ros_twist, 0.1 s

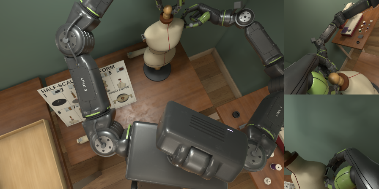R 548 -7 410, -46 81 -35, 87 50 1, 19, tips 15 28 124, 24 63 125, 6 62 125, -10 43 56, -22 42 51. L 500 75 541, 0 0 -100, 0 100 0, 25, tips 15 -27 124, 24 -68 125, 6 -66 125, -10 -42 57, -22 -41 51. Base. Camera 37 95 1109, 25 5 -97, 13 -99 -1

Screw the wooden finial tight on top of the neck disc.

right_twist: {linear: {x: -0.003, y: 0.007, z: 0.002}, angular: {x: 0.00, y: 0.00, z: 0.00}}
right_gripper: {position: 0.005}
right_thumb: {thumb_x: 0.000, thumb_y: 0.000, thumb_z: 0.000}
right_index: {index_x: 0.000, index_y: 0.000, index_z: 0.000}
right_middle: {middle_x: 0.000, middle_y: 0.000, middle_z: 0.000}
right_ring: {ring_x: 0.000, ring_y: 0.000, ring_z: 0.000}
right_little: {little_x: 0.000, little_y: 0.000, little_z: 0.000}
left_twist: {linear: {x: 0.002, y: 0.004, z: 0.001}, angular: {x: 0.03, y: 0.02, z: 1.92}}
left_gripper: {position: 0.030}
left_thumb: {thumb_x: 0.002, thumb_y: 0.019, thumb_z: 0.001}
left_index: {index_x: 0.001, index_y: -0.019, index_z: -0.001}
left_middle: {middle_x: 0.000, middle_y: -0.020, middle_z: 0.000}
left_ring: {ring_x: 0.000, ring_y: 0.000, ring_z: 0.000}
left_little: {little_x: 0.000, little_y: 0.000, little_z: 0.000}
cmd_vel: {linear: {x: 0.000, y: 0.000}, angular: {z: 0.00}}
